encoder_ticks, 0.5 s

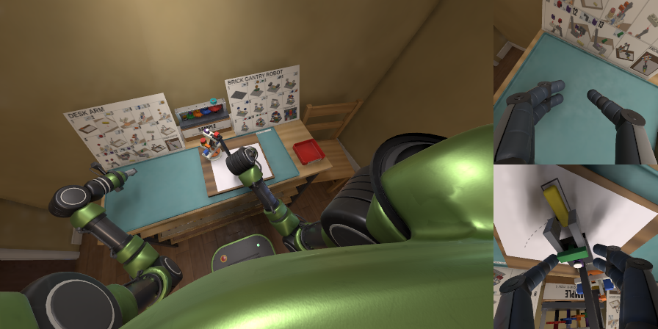R joints -24 -5 129 -41 -97 -95, 479 -122 101, 38 17 -91, -39 92 1, 51, tips 0 -34 145, 12 34 147, -12 33 147. L joints 30 3 122 50 -94 86, 543 362 142, 57 12 -81, 33 -94 9, 34, tips 0 26 145, 12 -24 146, -12 -26 146. Torso joints 642. Base. Camera 95 -21 771, 47 -17 -87, -33 -94 0
1775,1990,3513,1587,941,968,51,0,-34,145,12,34,147,-12,33,147,2390,2081,3439,2620,974,3024,34,0,26,145,12,-24,146,-12,-26,146,642,0,0,2048

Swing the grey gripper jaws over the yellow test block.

1905,2015,3563,1605,913,896,62,0,-43,145,12,42,147,-12,41,147,2390,2081,3440,2620,974,3024,34,0,27,145,12,-24,146,-12,-26,147,642,0,0,2048
